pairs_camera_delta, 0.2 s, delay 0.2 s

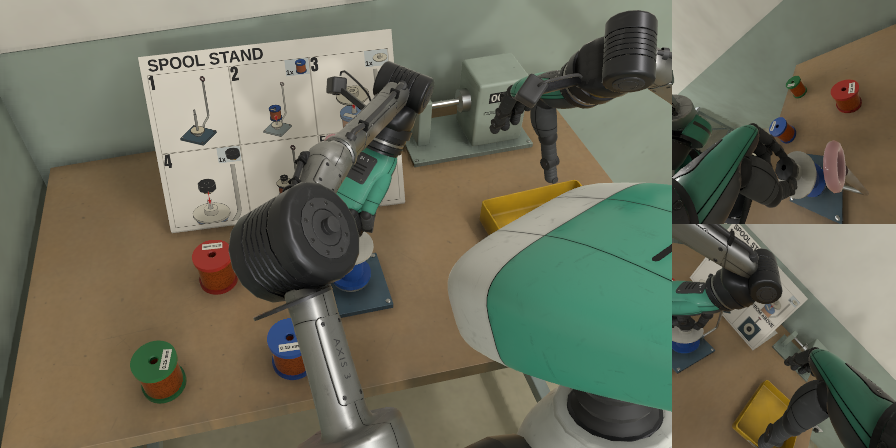R 252 -101 839, 5 69 72, -40 -64 65, 96, tips 15 -12 123, 21 106 124, 4 106 125, -13 107 122, -28 104 102. L 18 10 912, 4 69 72, 64 -57 51, 15, tips 14 -26 124, 15 -68 125, 6 -45 63, -10 -42 56, -22 -42 51. Base. Camera 795, -5 -69 -72

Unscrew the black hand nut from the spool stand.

R: position x=+0 y=+0 z=+0 | L: position x=+1 y=+0 z=-1 rotation rx=+0.0 ry=+0.0 rz=+0.0 grip=-1 thumb thumb_x=+0 thumb_y=+0 thumb_z=+0 index index_x=+0 index_y=+0 index_z=+0 middle middle_x=+0 middle_y=+1 middle_z=+1 ring ring_x=+0 ring_y=+0 ring_z=+0 little little_x=+0 little_y=+0 little_z=+0 | base forward=+0 left=+0 turn_left=+0.0
